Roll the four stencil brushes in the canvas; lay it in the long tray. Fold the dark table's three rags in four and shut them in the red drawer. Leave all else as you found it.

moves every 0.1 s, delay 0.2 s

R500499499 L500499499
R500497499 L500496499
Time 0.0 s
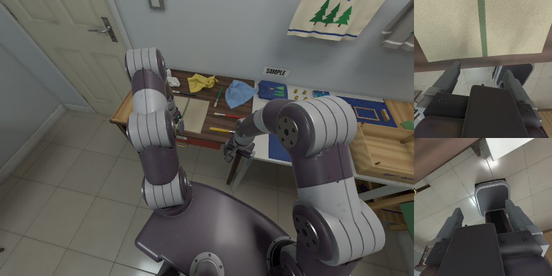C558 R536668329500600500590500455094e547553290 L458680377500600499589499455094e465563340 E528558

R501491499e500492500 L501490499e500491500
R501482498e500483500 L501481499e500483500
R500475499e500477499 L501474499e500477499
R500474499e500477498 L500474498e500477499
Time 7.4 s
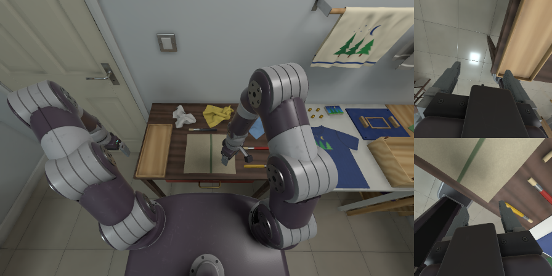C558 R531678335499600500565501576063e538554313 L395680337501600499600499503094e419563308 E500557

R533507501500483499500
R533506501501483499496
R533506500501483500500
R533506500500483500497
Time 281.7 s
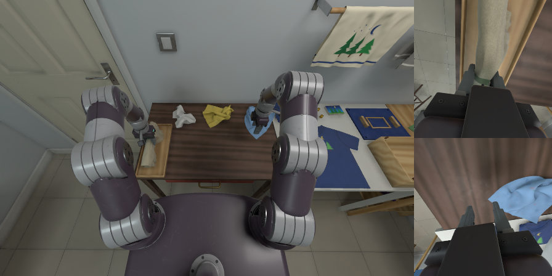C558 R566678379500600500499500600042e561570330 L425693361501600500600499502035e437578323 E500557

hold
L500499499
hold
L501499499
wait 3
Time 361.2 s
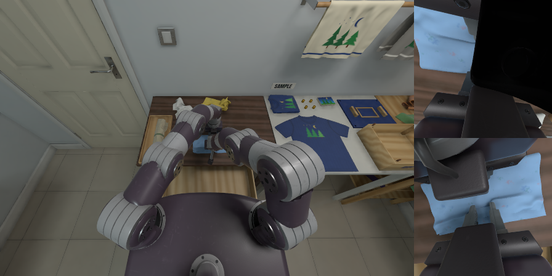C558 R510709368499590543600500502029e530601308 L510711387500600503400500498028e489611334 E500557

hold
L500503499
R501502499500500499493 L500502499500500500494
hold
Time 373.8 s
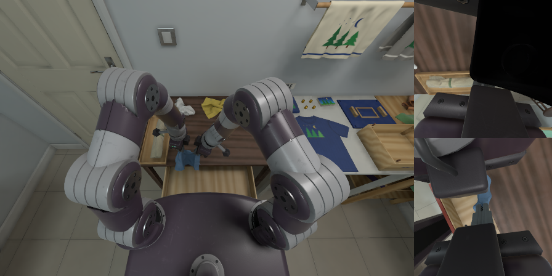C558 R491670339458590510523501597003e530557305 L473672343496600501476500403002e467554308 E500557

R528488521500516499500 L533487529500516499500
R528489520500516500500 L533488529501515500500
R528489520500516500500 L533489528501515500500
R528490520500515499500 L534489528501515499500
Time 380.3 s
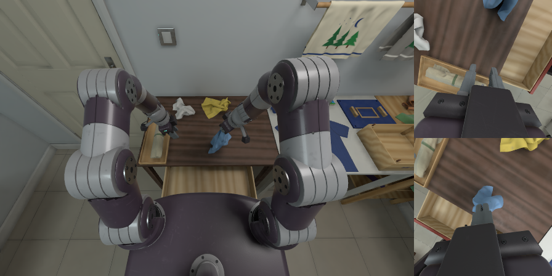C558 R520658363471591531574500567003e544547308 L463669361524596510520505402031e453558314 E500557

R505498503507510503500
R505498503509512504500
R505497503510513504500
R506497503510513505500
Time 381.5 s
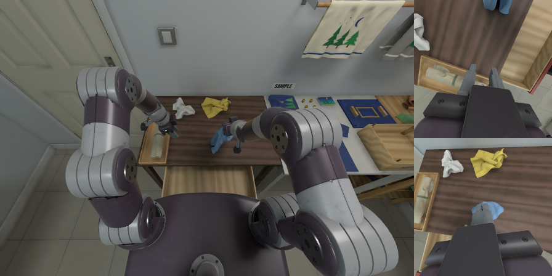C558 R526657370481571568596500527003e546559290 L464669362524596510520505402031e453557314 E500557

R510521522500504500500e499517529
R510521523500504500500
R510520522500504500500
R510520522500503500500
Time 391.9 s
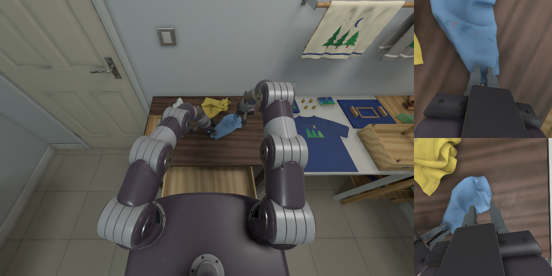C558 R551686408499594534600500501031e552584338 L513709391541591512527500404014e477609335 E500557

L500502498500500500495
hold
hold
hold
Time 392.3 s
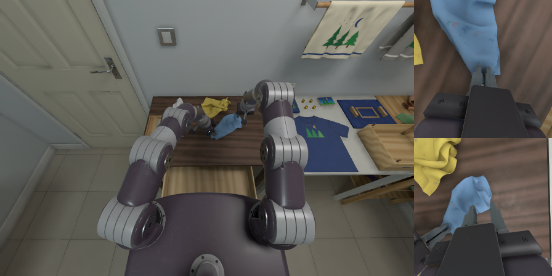C558 R551686408499594534600500501031e552584338 L513709390541591511527500404009e477609335 E500557

L500501497499500500497
hold
L499502497500500500506
hold
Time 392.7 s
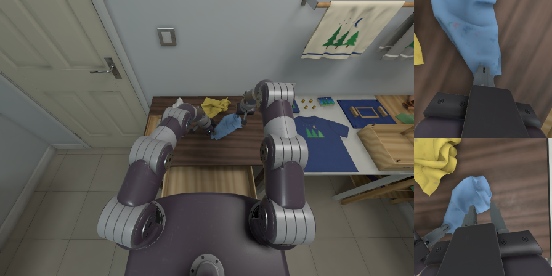C558 R551686408499594534600500501031e552584338 L513709391541591512526500404002e477609335 E500557

L500502497499500500495
hold
L499501498
L499501498500500500500
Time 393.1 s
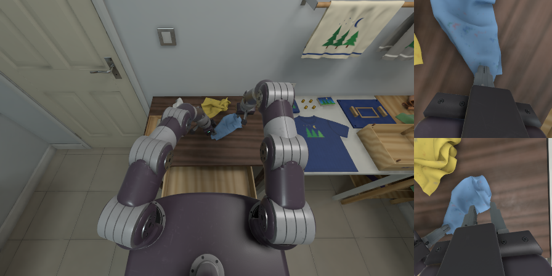C558 R551686409499594534600500501031e552584338 L513709391541591512526500404000e477609335 E500557

L500502498
hold
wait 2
L500500498
L500498498500500500510
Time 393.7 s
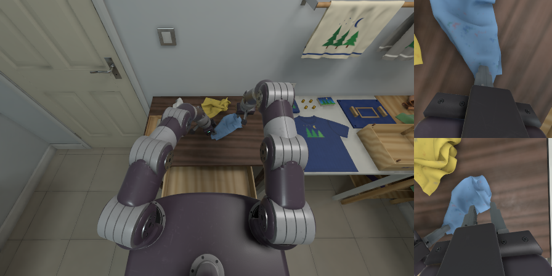C558 R551686409499594534600500501031e552584338 L513709391541591511526500404000e477609335 E500557

L500495497500501500508
L500492496501502500508
L500493494502505500500
L501495492503507501514
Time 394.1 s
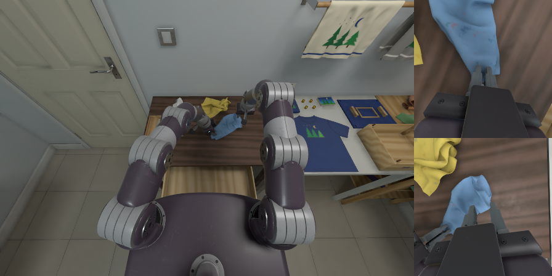C558 R551686408499594534600500501031e552584338 L513708390541591511525500403006e477608334 E500557

L501498492503507501500
L501500493503506500500
L501504494502505500500
L500505496
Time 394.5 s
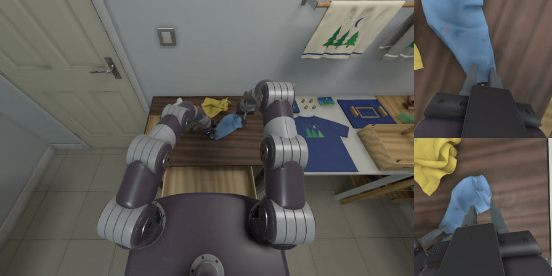C558 R551686408499594534600500501031e552583338 L514707387541591511517504402025e477605334 E500557

L499505498
L499503499
hold
hold
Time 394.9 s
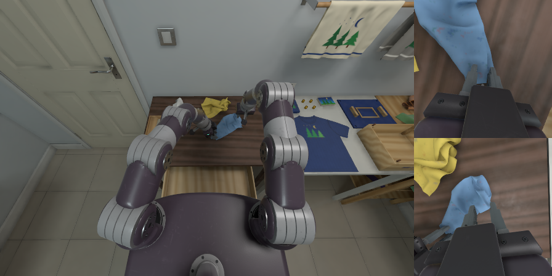C558 R551686408499594534600500501031e552583338 L514709386541590511513506401025e477606333 E500557

hold
hold
L499500499
hold
L499500498
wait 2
L499500499
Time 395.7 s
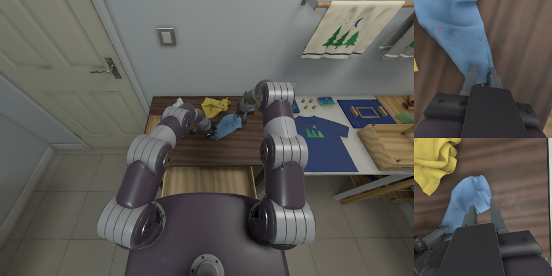C558 R551686408499594534600500501031e552584338 L514710386541590511513506401025e477607333 E500557

hold
L499501499
hold
L499502499
hold
hold
L499502498500500500492
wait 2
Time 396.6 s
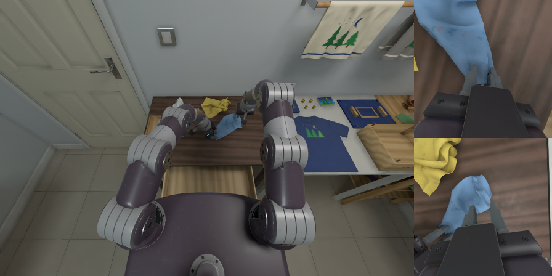C558 R551686409499594534600500501031e552584338 L514710387541590511513506401025e477607334 E500557

L500502498499500500503
L500502498499500500497
hold
hold
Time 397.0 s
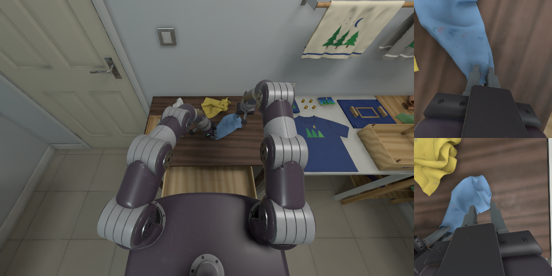C558 R551686409499594534600500501031e552584338 L514710386542590511513506401020e477607334 E500557

hold
L500502497500500500494
hold
hold
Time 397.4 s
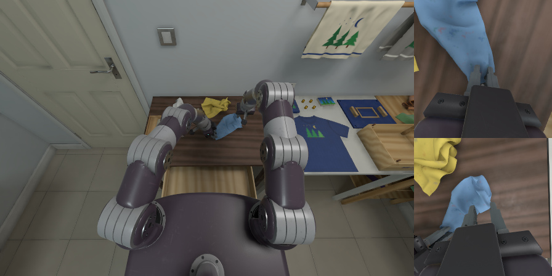C558 R551686409499594534600500501031e552584338 L514710387542590511513506401015e477607334 E500557

hold
L499502497499500500497
hold
L500502498499500500505
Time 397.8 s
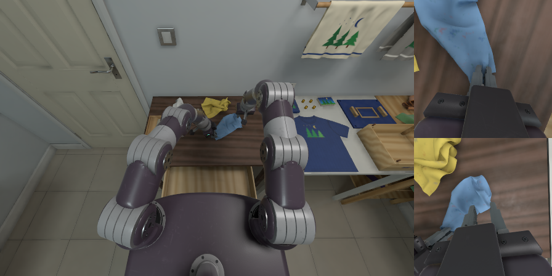C558 R551686408499594534600500501031e552584338 L514710387541590512513507401008e477607333 E500557

hold
L500502498499500500495
hold
hold
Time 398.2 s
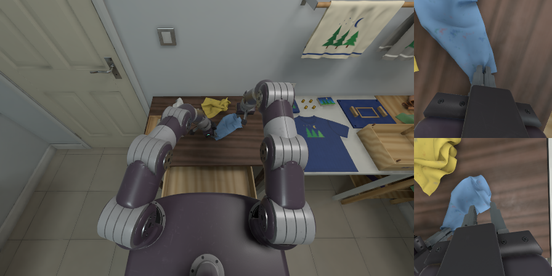C558 R551686409499594534600500501031e552584338 L514710387541590511513506401005e477607334 E500557

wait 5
R500500498499500500500 L498499496499499500500
R500500497499499500500 L496497494498498500500
R499499496499498500500 L494493491497496500500
R499499494499496499500 L492490489496495500500
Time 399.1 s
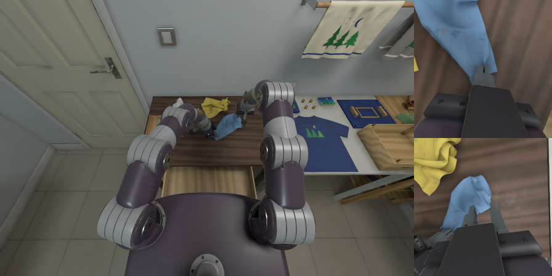C558 R551686408499594533600500501031e552584338 L514709386541590511514506401002e477607334 E500557

R499500491498492499500 L490491487497496500500
R498500489498488499500 L489494486498497501500
R498500489498486500500 L489497486498497501500
R498501488497484500500 L489498486499497501500
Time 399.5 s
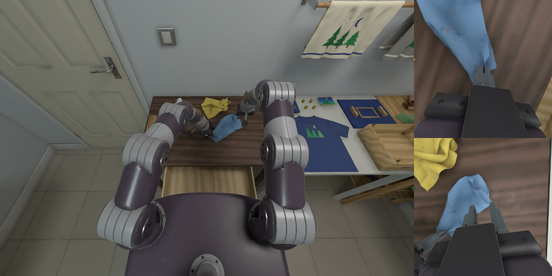C558 R551687407499595532600500506031e552583337 L511707383541591510519502402002e476601332 E500557

R499502487497484499500 L489499486499497501500
R499502487498484499500 L488499486499497501500
R499501488498483499500 L488499485499497501500
R499500488497483499500 L489499486500497501500
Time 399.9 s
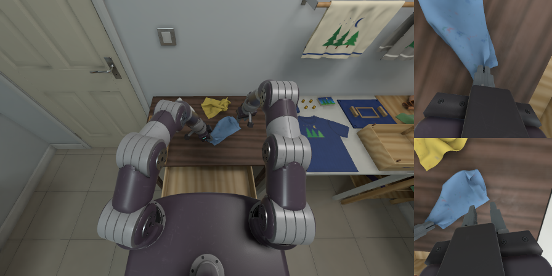C558 R550688402493596527596499529031e554582337 L506706377539591510524500403002e474597331 E500557

R498501487497484499500 L489499486500497501500
R498502487498484499500 L489499486500497501500
R499502487498483499500 L488499486499497501500
R499501487498483500500 L488499486499497501500
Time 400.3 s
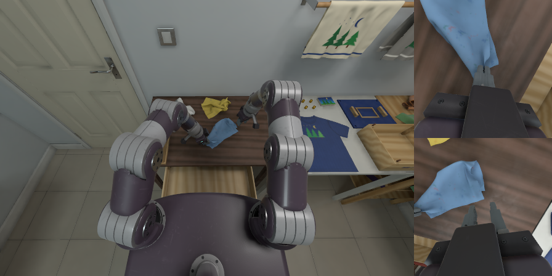C558 R550688397489597522587499549031e555581337 L503706372538592511528500404002e472593328 E500557

R498501488498484500500 L488500487
R497501489499484500500 L488500489500499501500
R495501489499484500500 L487500490
R494501489500483501500 L487500492500500501500
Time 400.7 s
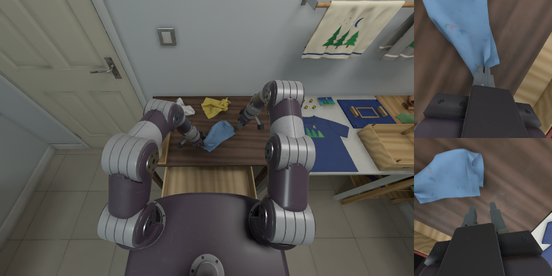C558 R550689392485598515571500570031e557581336 L497706366536592512532500405002e470591326 E500557

R493501489500483501500 L486501492499501501500
R493502489500483501500 L486500493
R493502490500484501500 L486500492500501501500
R494501490501484501500 L487500493500501501500
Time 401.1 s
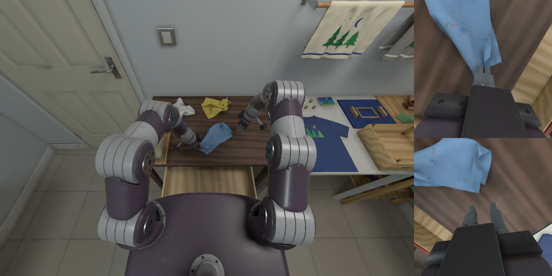C558 R548690388481598511554501584031e557581336 L493706363535593512532500405002e467590324 E500557

R494501489501484501500 L487500493500501501500
R494501489500484501500 L486501493500501501500
R494501489500483501500 L486501493500501501500
R494501490500483501500 L487500493499501501500
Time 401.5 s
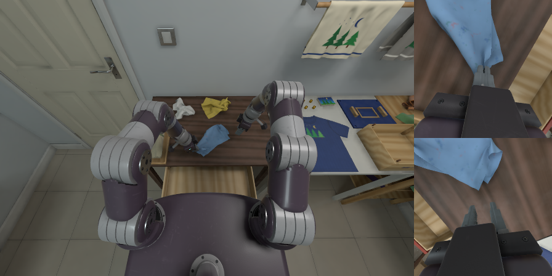C558 R546691384478597507533501595031e557581336 L487706360534593511530500405002e464589323 E500557

R494502490500484502500 L487500493499501501500
R495502490501486502500 L489500493
R496501492501489501500 L491500495500501501500
R497499495500493500500 L494500496
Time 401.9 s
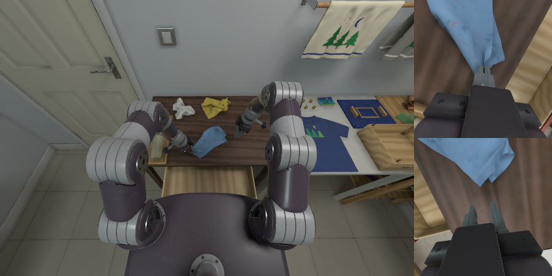C558 R543692380475597500506501600031e556582336 L481707357533594510529500404002e461589322 E500557

R498499497500496500500 L496500498
R499500498500499500500
L500499499
hold
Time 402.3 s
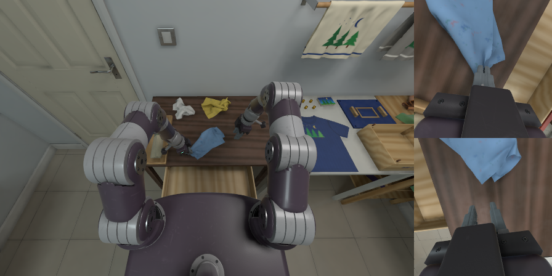C558 R542693378474597498494500600031e556582336 L479707355533594509528500404002e459589322 E500557

hold
R497500499500498500500
R494502500500497501500
R488506500500494502500
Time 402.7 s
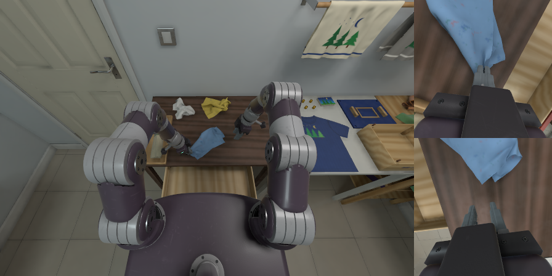C558 R542693377474597498494501600031e556582336 L479707355533594509528500404002e459589322 E500557

R483508501500492502500
R480510501500490502500
R479511501500489503497
R479512501500489503500
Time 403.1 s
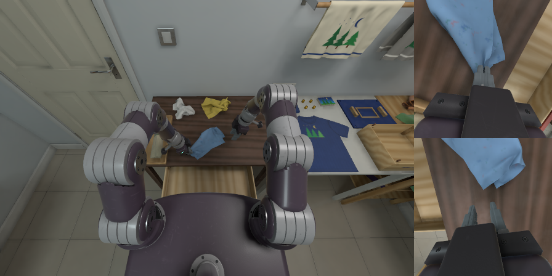C558 R537695378473596495486501599031e553585337 L479707355533594509528500404002e459589322 E500557

R478511501500490503500
R479510501500490503500
R482510501500491503500
R487507500500493502500
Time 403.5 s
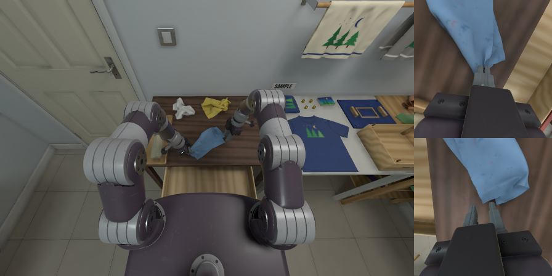C558 R528701378470595490471501596028e549592339 L479707355533594509528500404002e459589322 E500557

R491504500500496501500
R495501499500498501500
hold
hold
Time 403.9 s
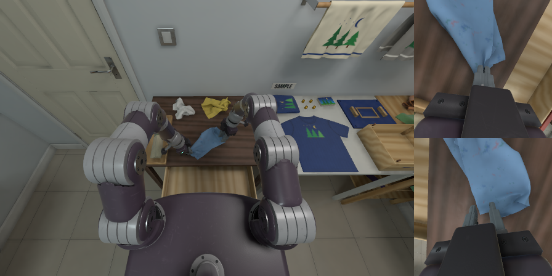C558 R523704378469594486461501592028e545598340 L479707355533594509528500404002e459589322 E500557

hold
hold
R500501499
R500503499501499500500
R500506498501497500500
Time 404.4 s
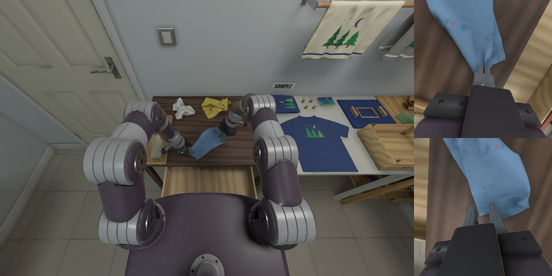C558 R522704378468594486460501592028e545598340 L479707355533594509528500404002e459589322 E500557

R499508498502496501497
R499510498502496501500
R499509498502496501500
R499507498501497500500
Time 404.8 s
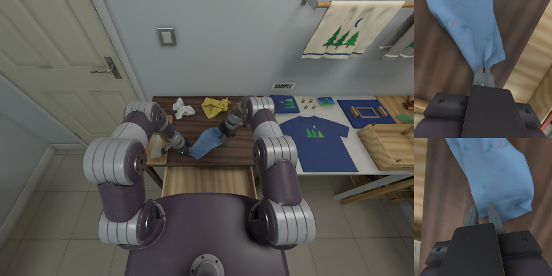C558 R522707378468594486456499590025e545600340 L479707355533594509528500404002e459589322 E500557

R499504498501498500500
hold
R500501498
hold
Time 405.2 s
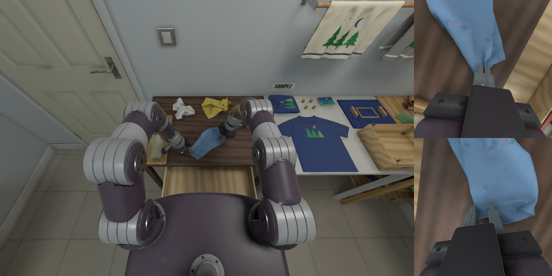C558 R521710378468594486453497588025e545603341 L479707355533594509528500404002e459589322 E500557

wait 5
R500502498
hold
hold
R500501498500500500493
hold
R500502498499500500500
hold
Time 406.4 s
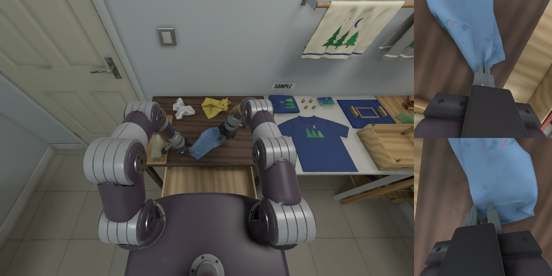C558 R521710378468594487453496588018e545603341 L479707356533594509528500404002e459589322 E500557

R500502498499500500496
R500501498
hold
R501502498
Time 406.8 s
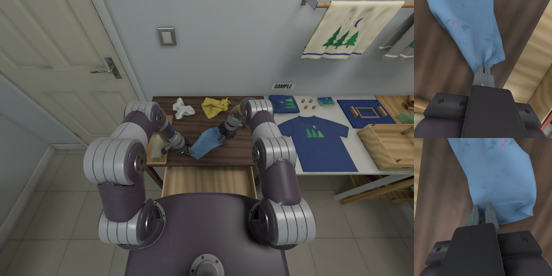C558 R521710378468594487453496588014e545603341 L479707356533594509528500404002e459589322 E500557

R501502497500500500495
hold
hold
R500501498
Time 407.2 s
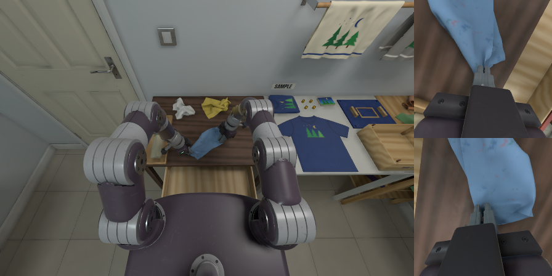C558 R522710378468594487452496588009e545603341 L479707355533594509528500404002e459589322 E500557

R500502498499500500497
hold
R500502497499500500505
hold
